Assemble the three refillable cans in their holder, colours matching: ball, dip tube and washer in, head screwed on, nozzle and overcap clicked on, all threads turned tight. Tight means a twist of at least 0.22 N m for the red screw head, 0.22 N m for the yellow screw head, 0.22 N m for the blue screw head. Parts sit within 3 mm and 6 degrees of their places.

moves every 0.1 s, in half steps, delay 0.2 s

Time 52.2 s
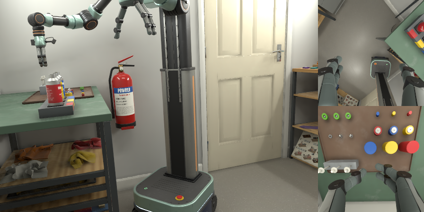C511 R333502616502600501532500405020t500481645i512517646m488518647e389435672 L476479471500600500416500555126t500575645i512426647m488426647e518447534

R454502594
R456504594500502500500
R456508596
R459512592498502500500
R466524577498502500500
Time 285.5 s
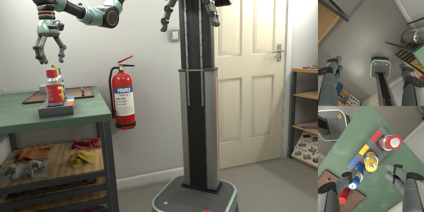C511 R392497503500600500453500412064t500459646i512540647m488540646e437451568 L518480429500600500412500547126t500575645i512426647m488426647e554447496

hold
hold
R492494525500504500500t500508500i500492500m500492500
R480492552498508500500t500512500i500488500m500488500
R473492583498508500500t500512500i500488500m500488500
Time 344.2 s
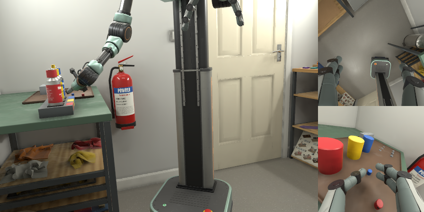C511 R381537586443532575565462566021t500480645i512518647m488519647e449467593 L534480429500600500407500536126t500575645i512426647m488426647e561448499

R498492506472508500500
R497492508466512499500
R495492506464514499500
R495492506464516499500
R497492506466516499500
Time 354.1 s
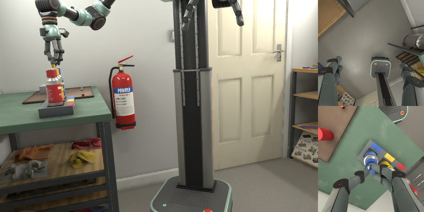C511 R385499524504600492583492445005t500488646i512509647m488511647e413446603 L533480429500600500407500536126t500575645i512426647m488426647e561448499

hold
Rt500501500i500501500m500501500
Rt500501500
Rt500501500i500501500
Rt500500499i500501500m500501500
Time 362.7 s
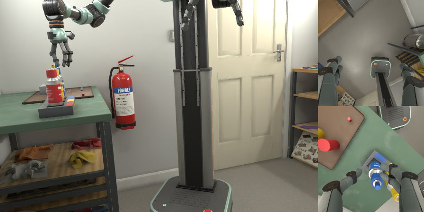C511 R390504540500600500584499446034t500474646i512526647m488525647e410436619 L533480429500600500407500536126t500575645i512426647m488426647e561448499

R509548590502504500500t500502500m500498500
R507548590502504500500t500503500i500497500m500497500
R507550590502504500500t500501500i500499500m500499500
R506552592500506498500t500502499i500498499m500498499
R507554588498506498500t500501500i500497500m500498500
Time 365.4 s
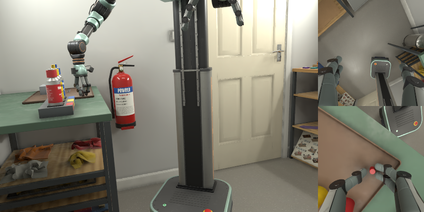C511 R393542583501600497578497438013t500485645i512515646m488514646e419431639 L533480429500600500407500536126t500575645i512426647m488426647e561447499

Rt500504500i500496500m500495500
Rt500504500i500496500m500495500
Rt500499500i500495500m500499500
Rt500502499i500499499m500498499
hold
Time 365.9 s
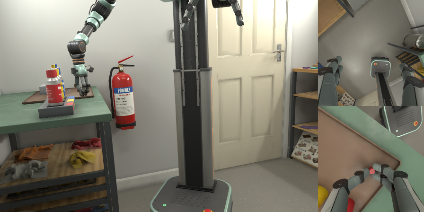C511 R393542583501600497578497438005t500488646i512511647m488510647e419431639 L533480429500600500407500536126t500575645i512426647m488426647e561447499

R502494502
R502478502
R502458496i500499500
R506440473504498500500
R510430447506498500500
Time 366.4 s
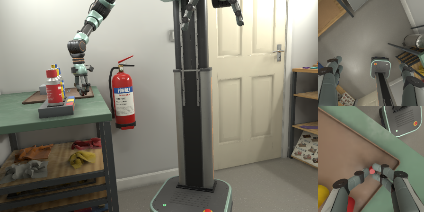C511 R393538583501600497578497438005t500488645i512511646m488509647e415425639 L533480429500600500407500536126t500575645i512426647m488426647e561447499

R512434427
R515438408502500502500
R516446404
R516446400
R516450404498502500500
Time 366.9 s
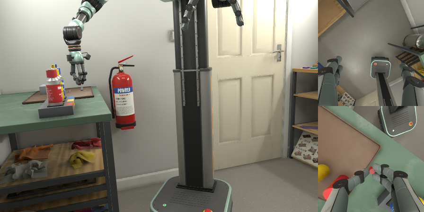C511 R395523565501600500579500439005t500488645i512511646m488509647e411427632 L533480429500600500407500536126t500575645i512426647m488426647e561448499

R516450400
R516450402498502500500
R516448400498502500500
R514450403498502500500
R512450401
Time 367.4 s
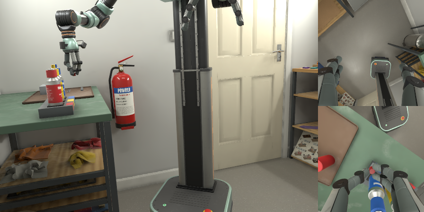C511 R399509538501600499578499438005t500488645i512511646m488509647e419449613 L533480429500600500407500536126t500575645i512426647m488426647e561448499

R508452401498500500500
R504454399496500500500
R500458398
R497462396
R497468394498500500500
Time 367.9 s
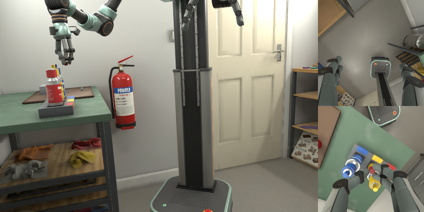C511 R400496507501600497578497437005t500488645i512511646m488509647e428457581 L534480429500600500407500536126t500575645i512426647m488426647e561448499

R496480398498498500500
R496502422500498502500
R497520444500498502500
R500524474
R500518496
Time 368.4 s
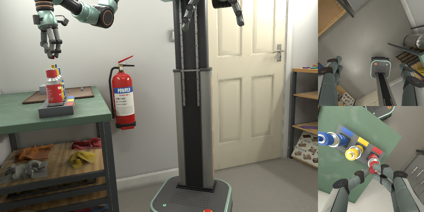C511 R398494483501600497578497438005t500488645i512511646m488509647e434450555 L534480428500600500407500536126t500575645i512426647m488426647e561448499

R500510504500500500500
hold
hold
hold
R502500500502500500500
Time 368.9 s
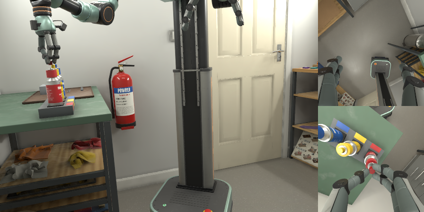C511 R398497482502600497579497438005t500488645i512511646m488509647e434449554 L534480429500600500407500536126t500575645i512426647m488426647e561448499

R502502500506500500500
R502502500508500499500
R502502500506500500500
hold
hold
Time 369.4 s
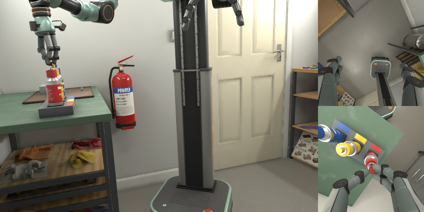C511 R398498482502600502579500438005t500488645i512511646m488509647e435447551 L534480429500600500407500536126t500575645i512426647m488426647e561448499

hold
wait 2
R500498504
hold
hold
R502498502
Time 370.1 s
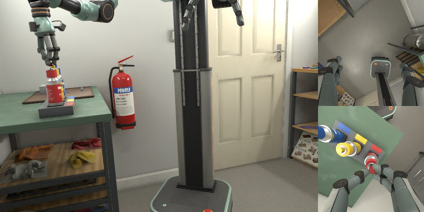C511 R398498482502600502579500438005t500488645i512511646m488509647e434447551 L534480429500600500407500536126t500575645i512426647m488426647e561448499

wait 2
R502500502500500502500
R502502502498500504500
hold
R502500502
R500500504496500494500
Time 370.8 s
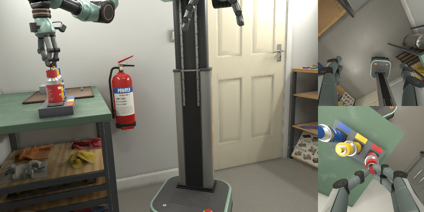C511 R398499482500600502579501438005t500488645i512511646m488509647e435448551 L534480429500600500407500536126t500575645i512426647m488426647e561448499

R498500504493500491500
R497502506491500489500
R498500506491500489500
R500498504493500493500
hold
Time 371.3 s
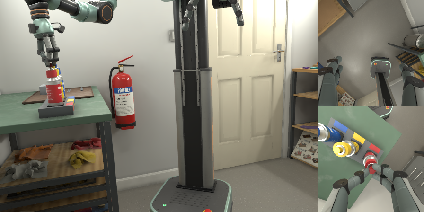C511 R397500482508600496578491438005t500488645i512511646m488509647e432448554 L534480429500600500407500536126t500575645i512426647m488426647e561448499

R502498502
hold
Rt500499500i500501500m500501500
Rt500500501
Rt500501500
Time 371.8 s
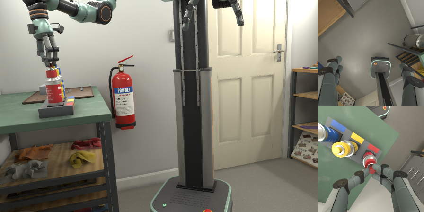C511 R397500482509599494578489438007t500487646i512512647m488510647e431448554 L534480429500600500407500536126t500575645i512426647m488426647e561448499

Rt500501500i500501500m500501500
Ri500501500
Rm500501500
Rm500501500
hold
Rm500501500
Rm500501500
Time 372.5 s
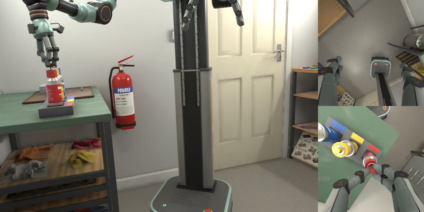C511 R397500482509599494578489438007t500488646i512513647m488512647e431448554 L534480429500600500407500536126t500575645i512426647m488426647e561448499

hold
Rm500501500
hold
Ri500501500m500501500
hold
Rm500501500
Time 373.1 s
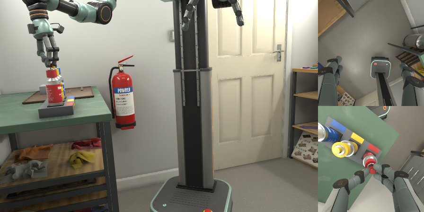C511 R397500482509599494578489438008t500488646i512513647m488513647e431448555 L534480429500600500407500536126t500575645i512426647m488426647e561448499

Ri500501500m500501500
Rm500501500
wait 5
Rt500499500i500501500m500501500
hold
hold
Rt500499500i500501500m500501500
hold
Rt500499500i500501500m500501500
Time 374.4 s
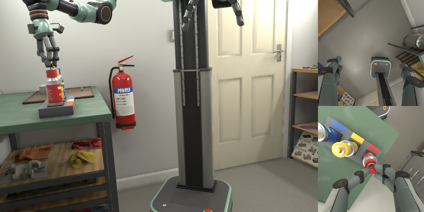C511 R397500482509599494578489438015t500485646i512517647m488517647e431448555 L534480429500600500407500536126t500575645i512426647m488426647e561448499

hold
Rt500499500i500501500m500501500
hold
Rt500499500i500501500m500501500
hold
Rt500499500i500501500m500501500
Rt500495500i500502500m500502500
Rt500486500i500510500m500510500
Rt500479500i500518500m500518500
Rt500479500i500520500m500521500
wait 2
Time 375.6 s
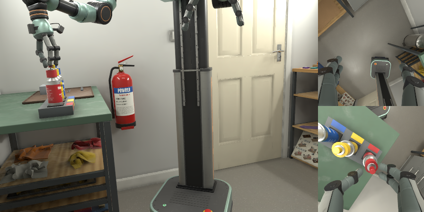C511 R397500482509599494578489438049t500466646i512532647m488532647e431448555 L534480429500600500407500536126t500575645i512426647m488426647e561448499

hold
hold
R502502502
R506520502505500508500
R510542501507500513500
R510562499507500513500
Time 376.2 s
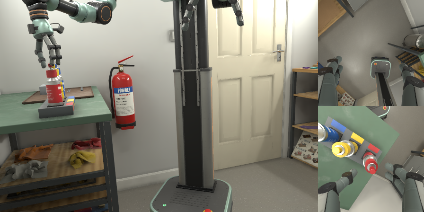C511 R397501482508600495578490438063t500460646i512539647m488540647e433448554 L534480429500600500407500536126t500575645i512426647m488426647e561448499

R506576500505500510500
R504574500502500506500
R502568502
R500550504
R500536504
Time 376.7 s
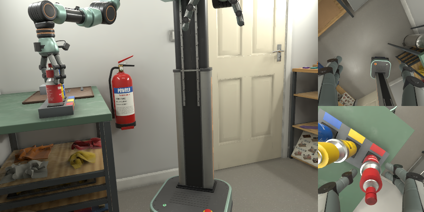C511 R399519481500600500579500438063t500459646i512539647m488540647e437449550 L534480429500600500407500536126t500575645i512426647m488426647e561448499

R502530504
R504534506
R502530504
R503528508
R503506508
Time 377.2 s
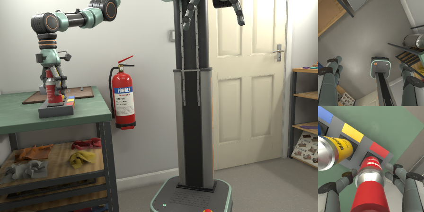C511 R398525481499600499578500438063t500459646i512539647m488540647e437446547 L535480429500600500407500536126t500575645i512426647m488426647e561447499

R503480508
R500440506
R502402506
R505392508
R505400508
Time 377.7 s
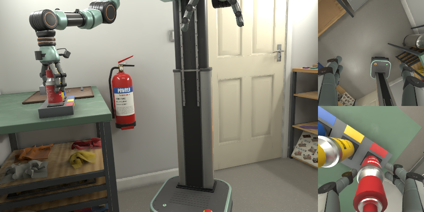C511 R398514481500600500579500438063t500459646i512539647m488540647e437450552 L533480428500600500407500536126t500575645i512426647m488426647e561448499

R502424504
R500452500
R500478498
hold
hold
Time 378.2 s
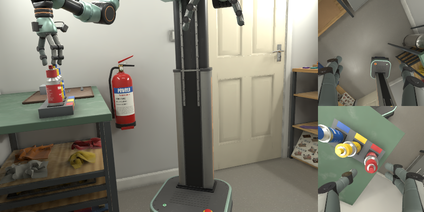C511 R398497482500600500579500438063t500459646i512539647m488540647e435449552 L534480429500600500407500536126t500575645i512426647m488426647e561448499

hold
hold
hold
R492490523498500498500
R480480548
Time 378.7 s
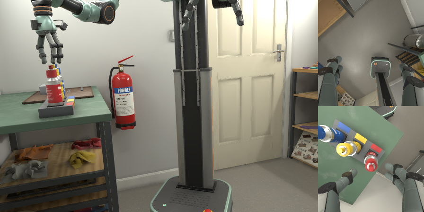C511 R399497482500600500579500438063t500459646i512539647m488540647e435449552 L534480429500600500407500536126t500575645i512426647m488426647e561448499

R466478575498500498500
R459482590498500496500
R456488598
R454492602500502498500
R456496598
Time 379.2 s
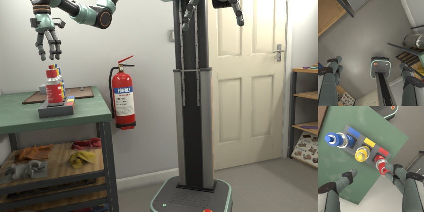C511 R391493498502600498579498438063t500459646i512539647m488540647e424452572 L534480429500600500407500536126t500575645i512426647m488426647e561448499

R456500596
R456504596
R456508598502502498500
R458514598
R460524598502502500500
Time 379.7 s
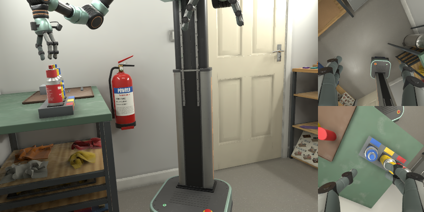C511 R377494527503600499578497437063t500459646i512539647m488540647e410442600 L534480429500600500407500536126t500575645i512426647m488426647e561448499

R464532593502504502500
R464536593502504502500
R467538591502504502500
R467542591502504502500
R469546589502504502500
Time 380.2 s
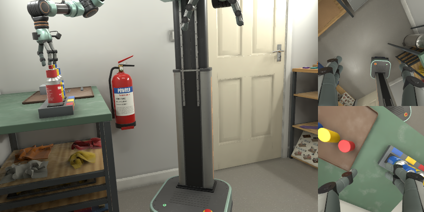C511 R367503553502600501576499435063t500459646i512540647m488540647e402423620 L533480429500600500407500536126t500575645i512426647m488426647e561448499

R471550587502504502500
R478554570498504502500
R486556553496504504500
R496546530
R501530510
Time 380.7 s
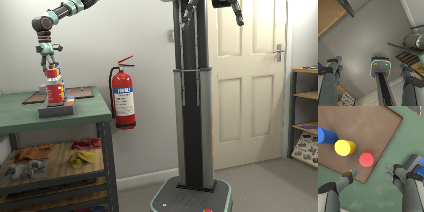C511 R359517572501600500573500432063t500459646i512539647m488540647e403420626 L533480429500600500407500536126t500575645i512426647m488426647e561448499

R504514500500500500500
hold
hold
hold
hold
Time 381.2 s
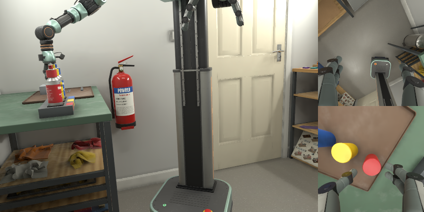C511 R359523574500600500573500432063t500459646i512539647m488540647e406425625 L533480429500600500407500536126t500575645i512426647m488426647e561448499

hold
hold
R504494500
hold
hold
hold
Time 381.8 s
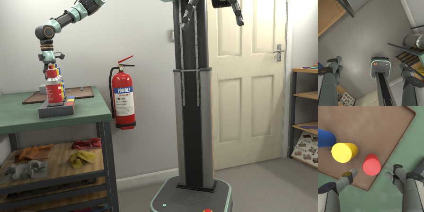C511 R359523574500600500573500432063t500459646i512539647m488540647e406425625 L533480429500600500407500536126t500575645i512426647m488426647e561448499

R502522504
R502546504
R504550502
R504538500
R504520500
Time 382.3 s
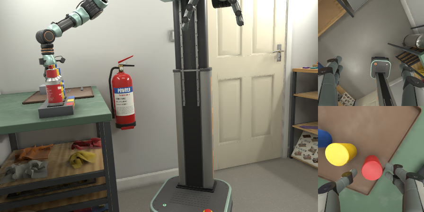C511 R359531574500600500573500432063t500459646i512539647m488540647e410434622 L533480429500600500407500536126t500575645i512426647m488426647e561448499

hold
hold
hold
Rt500505500i500495500m500495500
hold
Rt500505500i500495500m500495500
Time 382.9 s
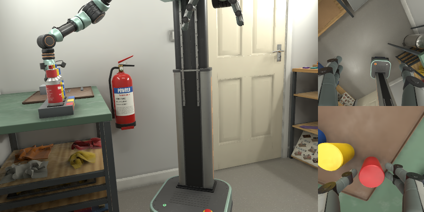C511 R359533574500600500573500432062t500460646i512539647m488540647e411436621 L534480429500600500407500536126t500575645i512426647m488426647e561448499

Rt500505500i500495500m500495500
Rt500505500i500495500m500494500
Rt500505500i500495500
Rt500506500i500495500m500494500
Rt500501500i500495500m500499500
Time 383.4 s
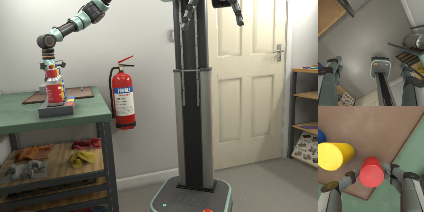C511 R359533574500600500573500432046t500468646i512531647m488532647e411436621 L533480429500600500407500536126t500575645i512426647m488426647e561448499

Rt500503499i500498499m500497499
Rt500507498i500495499m500494499
Rt500512497i500493498m500491498
Rt500513497i500492498
R502484502i500491498m500491498
R502460502
R505440488500504500500m500490498
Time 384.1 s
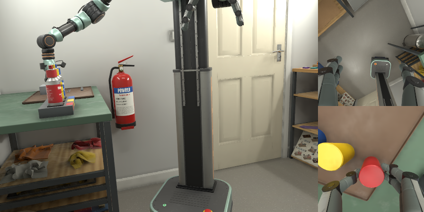C511 R359533574500600500573500432042t500470645i512529646m488530647e411435622 L533480429500600500407500536126t500575645i512426647m488426647e561448499

R511428463502510500500
R515426437502512500500
R519436418500512500500
R522444406498514500500
R524448404498514500500
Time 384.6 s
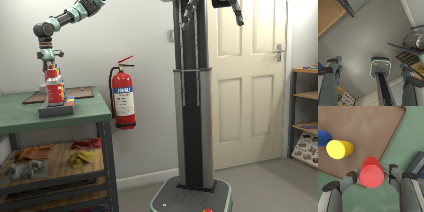C511 R361515561500600501567501426042t500470645i512529646m488530647e405428621 L534480429500600500407500536126t500575645i512426647m488426647e561448499

R524450404498514500500
R526450404496514502500
R528452405496512502500
R528452405496512502500
R530452405496514500500
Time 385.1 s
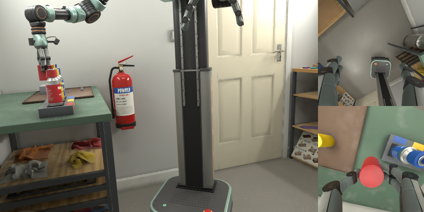C511 R367502534499600498557499418042t500470645i512529646m488530647e409440604 L533480429500600500407500536126t500575645i512426647m488426647e561448499

R536452405496514500500
R543454408498514500500
R549454410496514500500
R555456411496512500500
R559460415496512500500
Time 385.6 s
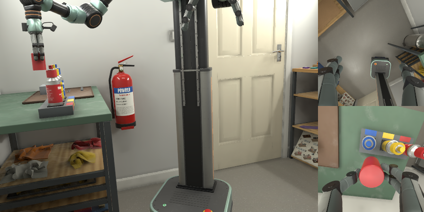C511 R375491511498600496547497412042t500470645i512529646m488530647e416447579 L533480429500600500407500536126t500575645i512426647m488426647e561448499

R567468416498514498500
R574476420500514498500
R569490432504514498500
R558508449508514497500
R538528471508512497500
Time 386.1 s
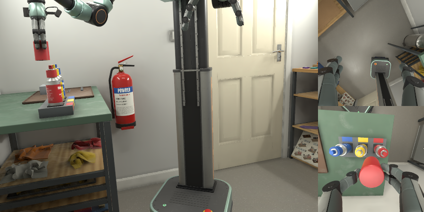C511 R394483486499600496534496406042t500470645i512529646m488530647e429448557 L534480429500600500407500536126t500575645i512426647m488426647e561448499

R515542491504506500500
R504536502
R500516506
R500502504
hold
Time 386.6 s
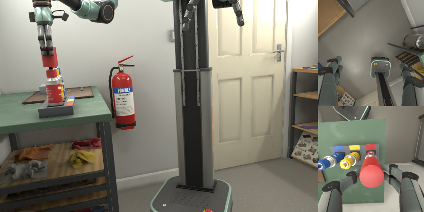C511 R399491482500600500529500404042t500470645i512529646m488530647e434448552 L534480429500600500407500536126t500575645i512426647m488426647e561448499

hold
hold
R500500502t500514496i500489497m500489497
R500506502t500519494i500485496m500484496
R500520504t500520494
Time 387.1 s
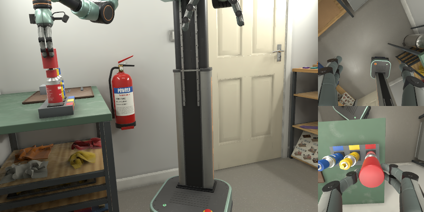C511 R399492482500600499529499404042t500470645i512529646m488530647e434448552 L534480429500600500407500536126t500575645i512426647m488426647e561448499

R502534504i500484496m500484496
R502540502
R502538502
R502530502
R502520502
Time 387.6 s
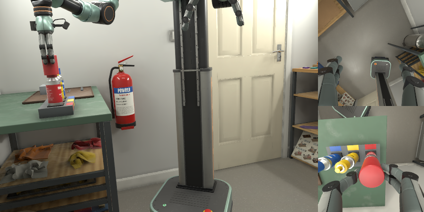C511 R398500482500600500529500404042t500470645i512529646m488530647e436449553 L534480429500600500407500536126t500575645i512426647m488426647e561448499

R502516502
R502516502
R502522504
R500528502
hold
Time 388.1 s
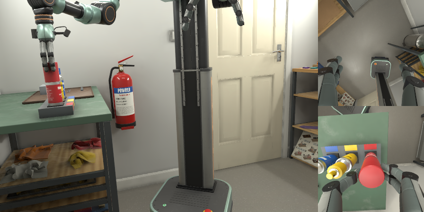C511 R398504482499600499529499404042t500470645i512529646m488530646e436449552 L534480429500600500407500536126t500575645i512426647m488426647e561448499

R500522502
R500512502
R500498504
R500488504
R502480502
